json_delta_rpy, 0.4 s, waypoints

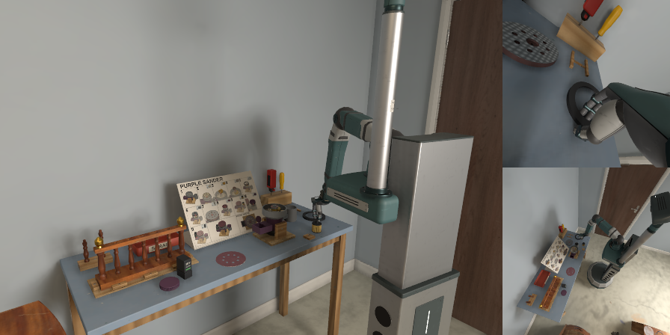R 594 -148 15, 0 0 -100, 96 -29 0, 21, tips 15 28 124, 21 64 125, 4 65 125. Base. Camera -699 892 684, 87 -43 -23, -45 -90 0

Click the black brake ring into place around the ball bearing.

{"arm": {"position": {"x": -0.2, "y": 0.0, "z": -0.2}, "grip": 0.08, "thumb": {"thumb_x": 0.0, "thumb_y": 7.1, "thumb_z": 0.8}, "index": {"index_x": 0.0, "index_y": -8.4, "index_z": 0.1}, "middle": {"middle_x": 0.0, "middle_y": -8.0, "middle_z": 0.9}}}
